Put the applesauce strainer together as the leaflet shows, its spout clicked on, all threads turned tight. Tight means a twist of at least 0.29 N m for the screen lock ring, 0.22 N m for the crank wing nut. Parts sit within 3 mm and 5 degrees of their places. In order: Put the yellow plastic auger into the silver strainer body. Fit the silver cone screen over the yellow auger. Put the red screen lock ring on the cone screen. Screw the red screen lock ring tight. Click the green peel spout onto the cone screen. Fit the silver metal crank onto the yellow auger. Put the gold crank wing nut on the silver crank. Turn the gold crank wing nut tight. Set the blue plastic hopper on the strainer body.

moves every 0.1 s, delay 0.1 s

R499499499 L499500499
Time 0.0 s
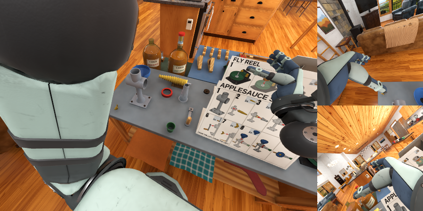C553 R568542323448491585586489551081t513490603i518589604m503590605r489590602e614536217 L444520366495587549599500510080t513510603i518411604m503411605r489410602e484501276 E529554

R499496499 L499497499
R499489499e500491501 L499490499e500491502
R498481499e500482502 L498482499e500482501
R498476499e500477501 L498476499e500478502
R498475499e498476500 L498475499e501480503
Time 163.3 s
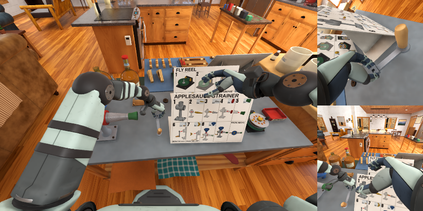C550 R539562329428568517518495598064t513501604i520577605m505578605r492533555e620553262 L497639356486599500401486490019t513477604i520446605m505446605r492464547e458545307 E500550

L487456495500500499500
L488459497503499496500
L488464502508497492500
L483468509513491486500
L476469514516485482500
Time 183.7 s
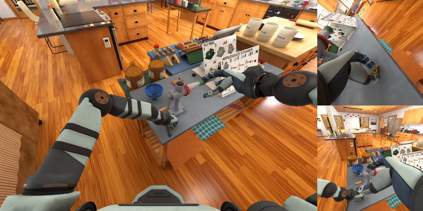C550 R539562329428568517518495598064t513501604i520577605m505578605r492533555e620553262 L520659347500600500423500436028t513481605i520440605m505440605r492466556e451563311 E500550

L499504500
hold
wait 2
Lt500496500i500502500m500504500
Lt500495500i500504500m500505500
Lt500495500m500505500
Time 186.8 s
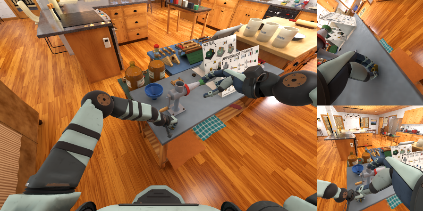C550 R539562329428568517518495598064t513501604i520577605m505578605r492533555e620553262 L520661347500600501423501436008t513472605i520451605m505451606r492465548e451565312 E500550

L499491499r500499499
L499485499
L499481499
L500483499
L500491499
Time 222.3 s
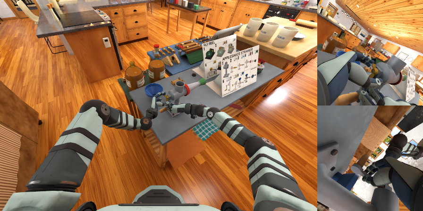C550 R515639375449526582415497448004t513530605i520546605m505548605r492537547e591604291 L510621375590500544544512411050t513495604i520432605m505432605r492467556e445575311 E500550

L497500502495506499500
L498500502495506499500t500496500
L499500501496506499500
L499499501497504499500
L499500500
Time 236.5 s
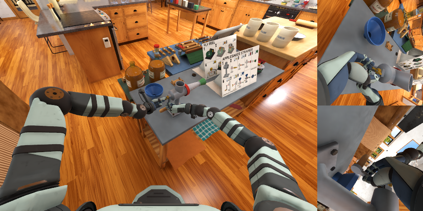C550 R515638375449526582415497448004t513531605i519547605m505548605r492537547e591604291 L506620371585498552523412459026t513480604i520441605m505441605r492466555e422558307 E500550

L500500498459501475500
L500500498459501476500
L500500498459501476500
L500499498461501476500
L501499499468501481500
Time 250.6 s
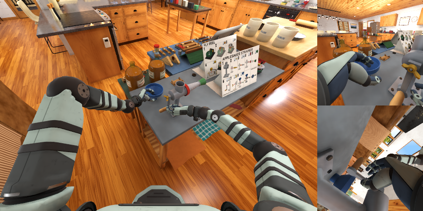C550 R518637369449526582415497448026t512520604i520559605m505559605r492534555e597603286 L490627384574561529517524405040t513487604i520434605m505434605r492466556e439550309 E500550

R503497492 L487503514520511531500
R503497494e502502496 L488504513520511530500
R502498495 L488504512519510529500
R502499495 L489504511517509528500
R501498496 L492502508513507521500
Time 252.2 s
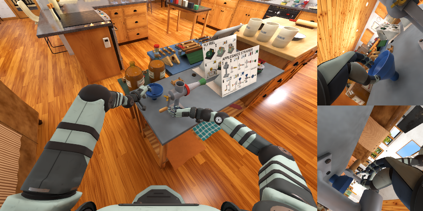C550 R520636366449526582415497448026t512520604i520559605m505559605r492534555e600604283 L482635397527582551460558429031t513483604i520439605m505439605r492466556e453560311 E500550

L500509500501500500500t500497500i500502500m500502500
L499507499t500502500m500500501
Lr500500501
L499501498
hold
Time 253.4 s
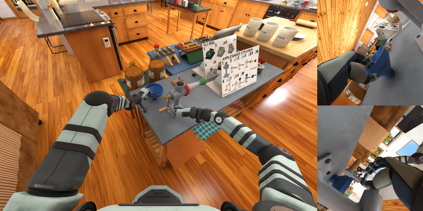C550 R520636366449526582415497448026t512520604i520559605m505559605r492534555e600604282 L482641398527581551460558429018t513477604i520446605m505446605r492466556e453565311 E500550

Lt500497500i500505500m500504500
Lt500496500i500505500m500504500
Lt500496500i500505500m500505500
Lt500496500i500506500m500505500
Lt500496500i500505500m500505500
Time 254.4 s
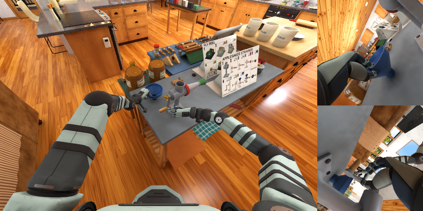C550 R520635366449526582415497448026t512520604i520559605m505559605r492534555e600604283 L482641398527582551460558429001t513470604i520458606m505456605r492466555e453565311 E500550

Lt502483494i498508497m499508496
Lm500508496r500500498
Lr500500498
Lr500500498
hold
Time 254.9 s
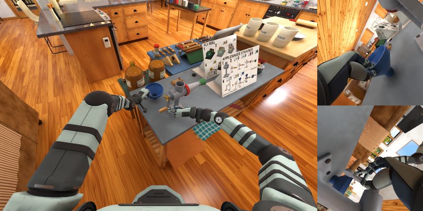C550 R520635366449526582415497448026t512520604i520559605m505559605r492534555e600604282 L482641398527582551460558429000t512469604i520459605m505457605r492466552e453565311 E500550

Lr500500498
hold
hold
Lt503483493r500499498
hold
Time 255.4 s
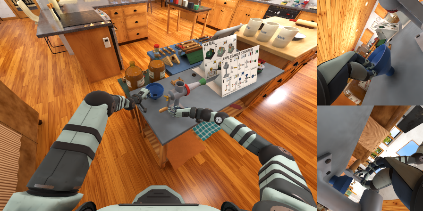C550 R520636366449526582415497448026t512520604i520559605m505559605r492534555e600604282 L482641398527582551460558429000t512469604i520459605m505456605r492466549e453565311 E500550

hold
hold
L499497499r500499499
L499493499
L499488498500500500500
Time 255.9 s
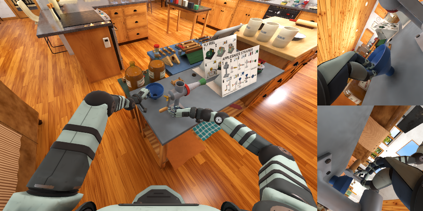C550 R520636366449526582415497448026t512520604i520559605m505559605r492534555e600604282 L482641398527582551460558429000t512469604i520459605m505456605r492465547e453565311 E500550

L500482498
L500479499
L500486498
hold
L499499499
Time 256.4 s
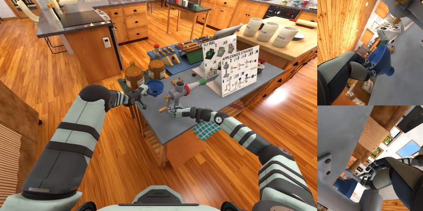C550 R520635366449526582415497448026t512520604i520559605m505559605r492534555e600604282 L482633398526582551460558429000t512469604i520459605m505456605r492464547e453558310 E500550

hold
L499497498
L501489496501501500500
L504478495t504483493
L508462492502502499500
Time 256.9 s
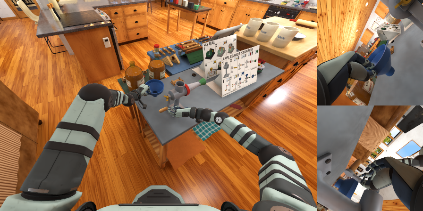C550 R520636366449526582415497448026t512520604i520559605m505559605r492534555e600604282 L483632397527582551459558429000t512469604i521459605m505456605r492464547e454556310 E500550

R500499498 L511449489503503499500
L514442487503504499500
L516442485502504499500
L519443485501505498500
L521445485500506498500e500466479
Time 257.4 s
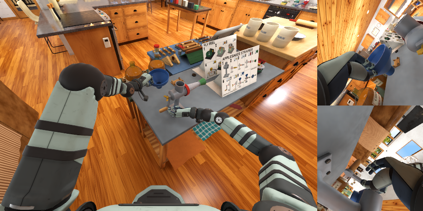C550 R520635366449526582415497448026t512520604i520559605m505559605r492534555e600604282 L489606392530579553456561434000t513469604i521459605m505456605r492464547e458536303 E500550

L524446483499507499500e498469479
L525448482499508499500
L528453481498510500500
L530460481497512501500
L531472483496512502500
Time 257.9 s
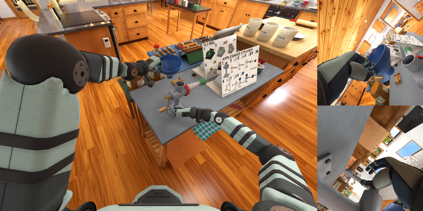C550 R520635366449526582415497448026t512520604i520559605m505559605r492534555e600604283 L503578384538580547448560439000t513469604i521459605m505456605r492464547e459519291 E500550

L528486485496510502500
L519498489496507502500
L510504494497503501500
L503504496498501500500e497504505
hold
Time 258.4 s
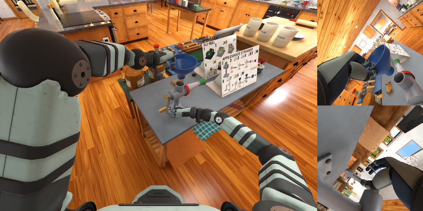C550 R520636366449526582415497448026t512520604i520559605m505559605r492534555e600604283 L516573377541585534437553444000t513469604i521459605m505457605r492464547e462518288 E500550

hold
hold
hold
hold
L498500499t504483493m499509495
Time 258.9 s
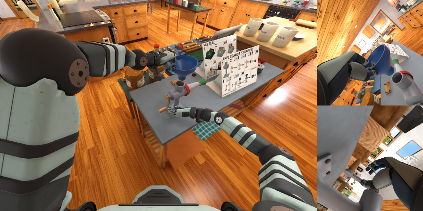C550 R520635366449526582415497448026t512520604i520559605m505559605r492534555e600604283 L516573376541585534437553443000t513469604i521459605m505456605r492464547e461518289 E500550

hold
L498499499
hold
hold
L499503498500500501500
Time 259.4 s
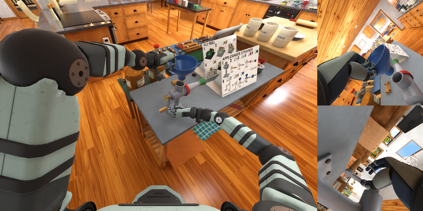C550 R520635366449526582415497448026t512520604i520559605m505559605r492534555e600604282 L516573377541585534437553443000t513469604i521459605m505457605r492464547e461518289 E500550

L500507498499500503500
L501512499498500505500e501506506
L501514499498500505500e497506508
L500515499499500503500
L499515498
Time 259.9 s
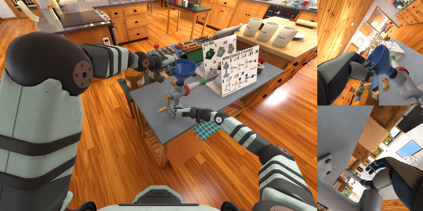C550 R520636366449526582415497448026t512520604i520559605m505559605r492534555e600604283 L516578377536588531434547442000t513469604i521459605m505457605r492464547e461519290 E500550

L499515498
L499514498500500500500
L499513498
L499510499
hold
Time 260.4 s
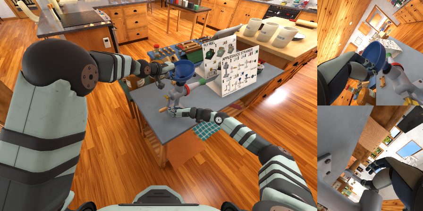C550 R520636366449526582415497448026t512520604i520559605m505559605r492534555e600604283 L517586377535589531433546442000t514469604i520460605m505458604r492464547e462522293 E500550

Li498505498m499506497
hold
hold
L500497500
L500492500
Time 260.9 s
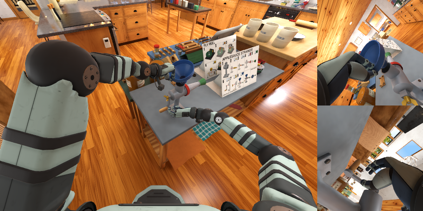C550 R520636366449526582415497448026t512520604i520559605m505559605r492534555e600604283 L516587377535588531433547442000t514469604i520460605m504458604r492464547e462523293 E500550

L500488500
L499485499
L498484498
L498485498
L499486498
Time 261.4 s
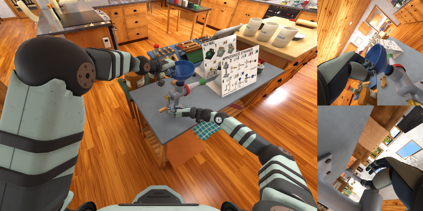C550 R520636366449526582415497448026t512520604i520559605m505559605r492534555e600604282 L516582377534589531433546442000t514469604i520459605m504458604r492464547e461520291 E500550

L499488499
L499492499
hold
Lt502482493i497507497
hold
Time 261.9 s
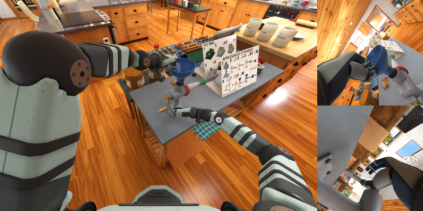C550 R520636366449526582415497448026t512520604i520559605m505559605r492534555e600604282 L516577377534589531433546442000t514469604i520459605m504458605r492464547e461519289 E500550

L499499498
L500501497500500502500
L502502495500500504500
L502503494501500505500
L502503494501500504500e502501500
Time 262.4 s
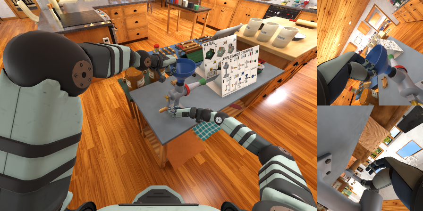C550 R520636366449526582415497448026t512520604i520559605m505559605r492534555e600604282 L517578376532590531432544442000t513469604i519459605m504458605r492464547e463518289 E500550

hold
hold
L498499499500500500500t502482493i499505498
hold
hold
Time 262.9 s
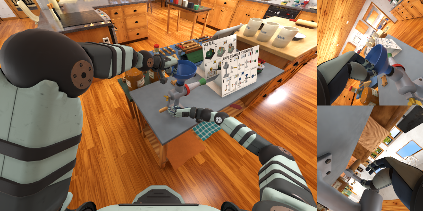C550 R520635366449526582415497448026t512520604i520559605m505559605r492534555e600604282 L518579375528591531430542442000t513469604i519459605m504458605r492464547e463518288 E500550

L498500497
L496501497
L496501498
L497501498e495502505
L498503498e493503506
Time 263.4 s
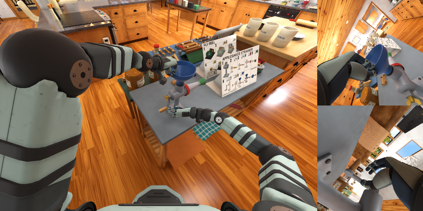C550 R520635366449526582415497448026t512520604i520559605m505559605r492534555e600604283 L517580374528591531430541442000t513469604i520460605m504458605r492464547e463518288 E500550

L499505499e494504506
L499506499
L499506498
L499504498
hold
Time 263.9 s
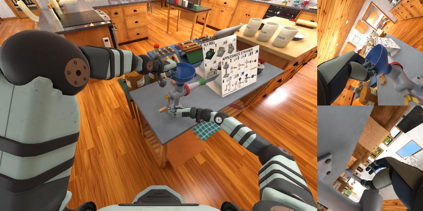C550 R520636366449526582415497448026t512520604i520559605m505559605r492534555e600604282 L517583374528591531430541442000t513469604i520459605m504458605r492464547e461519289 E500550

hold
hold
L499502499
L499505500
L500507501
L500507501
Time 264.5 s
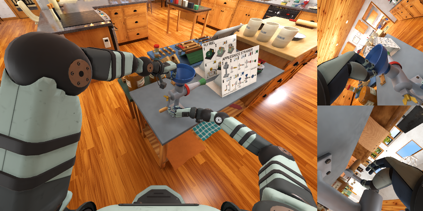C550 R520636366449526582415497448026t512520604i520559605m505559605r492534555e600604283 L517585375528591531430541442000t513469604i520459605m504458605r492464547e461519290 E500550

L499506500
L499504499
L499502499t501482493
L499502498
hold
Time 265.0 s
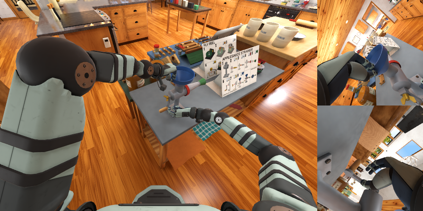C550 R520636366449526582415497448026t512520604i520559605m505559605r492534555e600604283 L517588375528591531430542442000t513469604i520459605m504458605r492464547e462521292 E500550

hold
hold
R501499498t500496500i500504500m500504500 Lt500491497i499503499m500503498
R503499497t500492500i500508500m500508500 Lt500499500i500499500m500501500
R506499494t500489500i500510500m500510500 Lt500501500m500499500
R509498492t500488500i500511500m500511500
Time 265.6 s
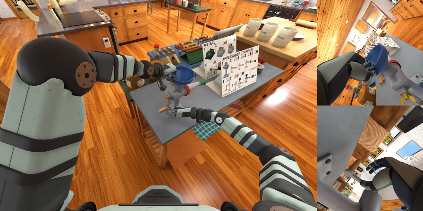C550 R521636365449526582415497448033t512517604i520563605m505563605r492534555e601603282 L517588375528591531430542442000t512470604i520459605m504457605r492464547e462521292 E500550

R513498489t500490500i500510500m500509500 Lt500500499i500498501m500499500
R517498486 L499501499t500500499i500497501m500498500
R520498483 L499496499t500504500i501493501m500495500
R521498482 L499490499t500509500i500485499m500490500r500501504
R521497482 L498482498t500511500i500484497m501488500r500502505
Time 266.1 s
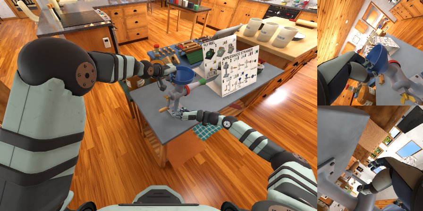C550 R529635359449526582415497448059t512503604i520576605m505575605r492534555e607601275 L517588375528591531430541442004t512472604i519457606m504454605r492464547e461521292 E500550

R521497482 L496477496t500511500i500484498m501487500r500502506
R521497482 L487480492t500510500i500487500m501488500r500501505
R521497482 L478487486t500511500i500489501m501489500
R521497483 L468492480t500507501r500500502
R521498482 L460495475t500503500
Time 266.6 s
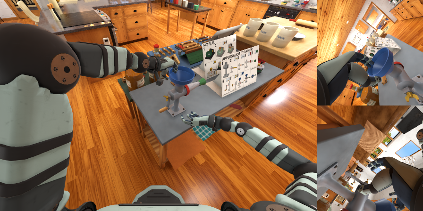C550 R541634350449526582415497448060t512503604i520576605m505575605r492534555e615596265 L512579373528591531430542442040t512488604i519435605m505435605r492466554e458515287 E500550

R520498483 L455496472t501499500
R518498485 L454496471
R515498488 L456497473
R512498490 L460498475499501500500t500499500
R507499493 L470498481
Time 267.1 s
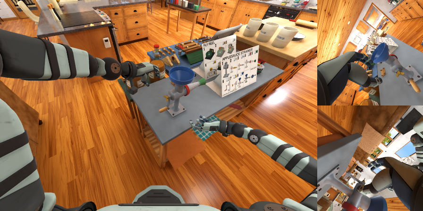C550 R551633343449526582415497448060t512503604i520576605m505575605r492534555e621590258 L490577359528591532430542442046t513491604i519432605m505432605r492466555e445506277 E500550

R504500496 L481498488
L491499495
L497500498
R499499499
hold
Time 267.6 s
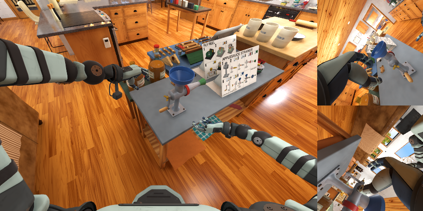C550 R554633341449526582415497448060t512503604i520576605m505575605r492534555e621588256 L481576354528591531430542442046t513490604i519432605m505432605r492466555e439504273 E500550

hold
hold
hold
R498499499
hold
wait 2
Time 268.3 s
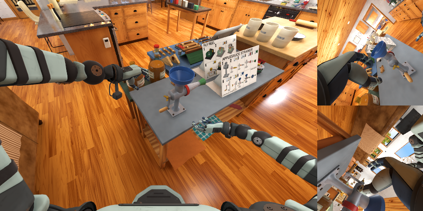C550 R554633341449526582415497448060t512503604i520576605m505575605r492534555e621588256 L481577354528591531430541442046t513490604i519432605m505432605r492466555e439504273 E500550

hold
hold
hold
hold
hold
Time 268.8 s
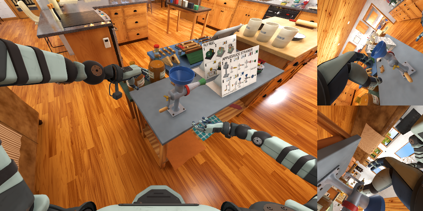C550 R554633341449526582415497448060t512503604i520576605m505575605r492534555e621588256 L481577354528591531430541442046t513490604i519432605m505432605r492466555e439504273 E500550

hold
hold
hold
hold
hold
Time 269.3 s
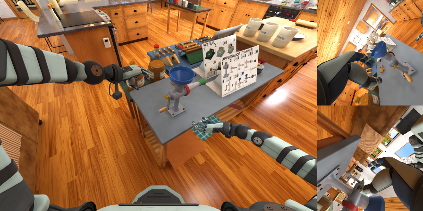C550 R554633341449526582415497448060t512503604i520576605m505575605r492534555e621588256 L481577354528591531430541442046t513490604i519432605m505432605r492466555e439504273 E500550

done
